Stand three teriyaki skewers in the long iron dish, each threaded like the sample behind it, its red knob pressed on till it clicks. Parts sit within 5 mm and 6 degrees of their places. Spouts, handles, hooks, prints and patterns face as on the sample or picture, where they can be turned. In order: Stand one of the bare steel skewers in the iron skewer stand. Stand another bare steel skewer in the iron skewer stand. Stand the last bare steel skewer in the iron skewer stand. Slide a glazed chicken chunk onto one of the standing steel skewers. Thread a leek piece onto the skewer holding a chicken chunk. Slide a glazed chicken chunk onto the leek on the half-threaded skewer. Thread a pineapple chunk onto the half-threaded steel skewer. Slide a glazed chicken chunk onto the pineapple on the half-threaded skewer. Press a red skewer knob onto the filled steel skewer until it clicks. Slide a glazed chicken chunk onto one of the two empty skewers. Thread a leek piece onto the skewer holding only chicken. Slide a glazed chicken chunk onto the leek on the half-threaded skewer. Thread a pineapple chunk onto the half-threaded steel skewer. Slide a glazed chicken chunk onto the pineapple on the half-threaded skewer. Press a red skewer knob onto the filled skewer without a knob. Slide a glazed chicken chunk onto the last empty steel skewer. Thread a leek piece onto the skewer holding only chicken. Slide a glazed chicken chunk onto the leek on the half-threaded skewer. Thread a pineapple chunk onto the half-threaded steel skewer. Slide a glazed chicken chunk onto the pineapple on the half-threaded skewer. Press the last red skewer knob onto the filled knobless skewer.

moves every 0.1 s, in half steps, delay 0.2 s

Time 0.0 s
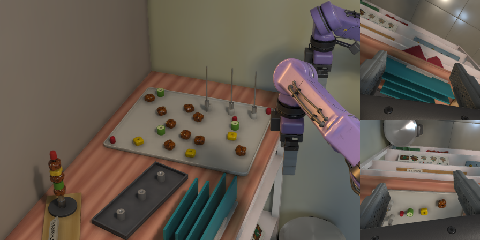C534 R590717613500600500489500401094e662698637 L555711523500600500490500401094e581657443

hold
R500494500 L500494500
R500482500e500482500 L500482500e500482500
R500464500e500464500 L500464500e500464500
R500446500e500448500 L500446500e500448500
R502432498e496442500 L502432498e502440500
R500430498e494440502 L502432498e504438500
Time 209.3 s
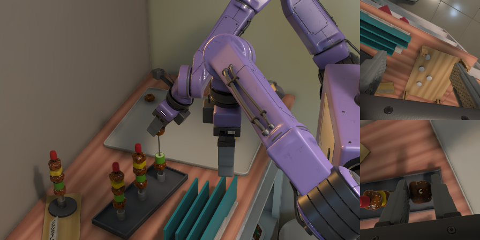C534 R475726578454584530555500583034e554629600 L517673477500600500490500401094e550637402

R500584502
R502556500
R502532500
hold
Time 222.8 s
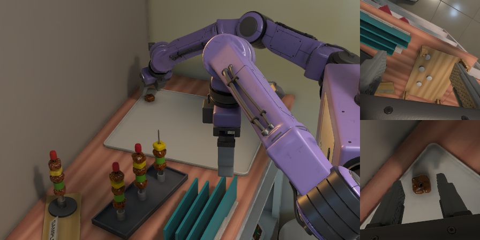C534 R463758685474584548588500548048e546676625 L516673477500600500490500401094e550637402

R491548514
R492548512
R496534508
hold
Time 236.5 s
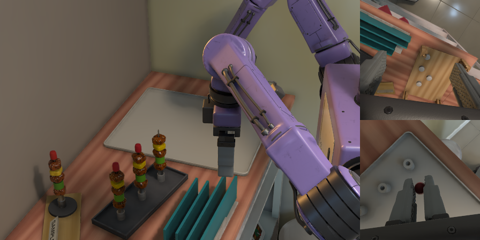C534 R542744640543584534561500421016e561628606 L516673477500600500490500401094e550637402

R409456412500452500500e492482454
R407456410500452500500
R407456410500450500500
R405456410500450500500
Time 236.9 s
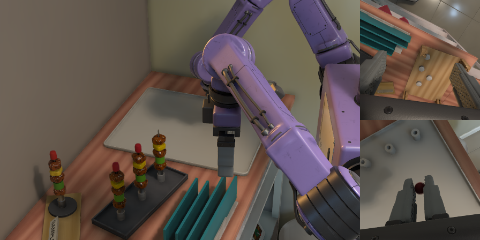C534 R525736625532584545582500442016e559623596 L516673477500600500490500401094e550637402

R407456410498450500500
R408458408498452500500
R408458408498452500500e485502471
R406460408500452500500e481504473
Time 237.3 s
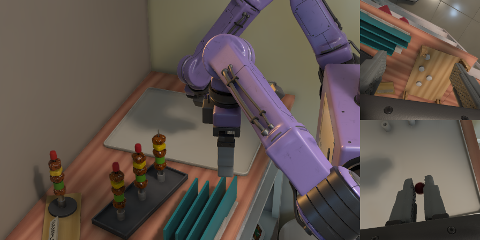C534 R512730612520584551593500464016e558622591 L516673477500600500490500401094e550637402

R406460408500452500500
R406462408500452502500
R406470408500452502500
R408476408500452502500
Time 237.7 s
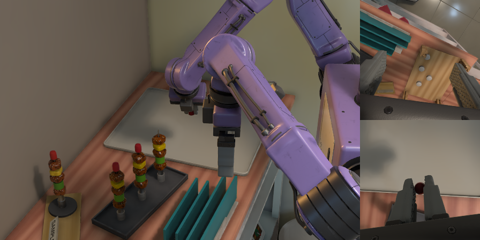C534 R498723598507584554599499489016e555623586 L516673477500600500490500401094e550637402

R415486417498458500500
R429496431498464500500
R450502452498474500500
R471504473
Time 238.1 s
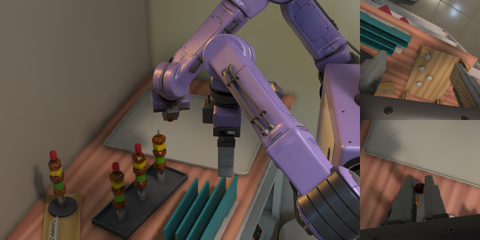C534 R483719583493584554599499514016e550625581 L516673477500600500490500401094e550637402

hold
hold
hold
hold
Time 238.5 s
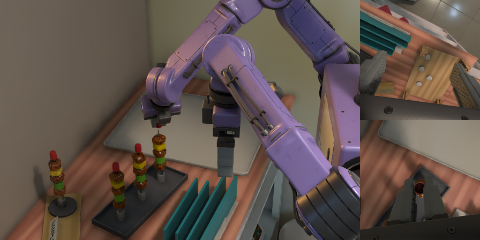C534 R477719577487584552597499526016e547627579 L516673477500600500490500401094e550637402

hold
R500508500
R500516502e492508504
R502524502e490510502
R500528502e488512502
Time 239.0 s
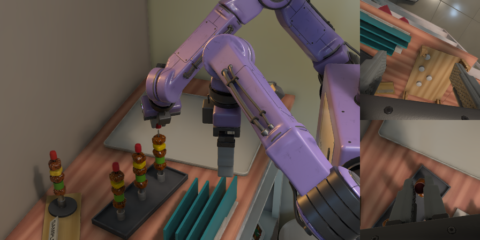C534 R477720577486584552597500526016e547627579 L516673477500600500490500401094e550637402

R500532500e486512497
R500534500e486512497
R500528500e488510498
R502520500500500500500e492508498
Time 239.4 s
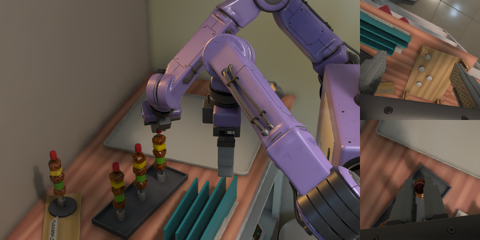C534 R476725578486584553597500526016e545629579 L516673477500600500490500401094e550637402

R502520502
R500520504
R498520506
R498520504
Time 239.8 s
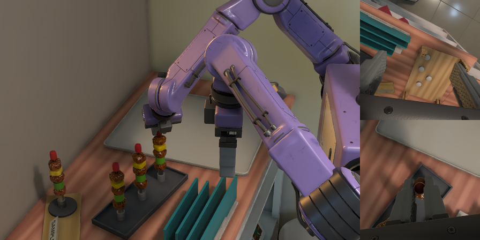C534 R477726577486583553597500526017e544630578 L517673476500600500490500401094e550637402

R500518504
hold
hold
hold
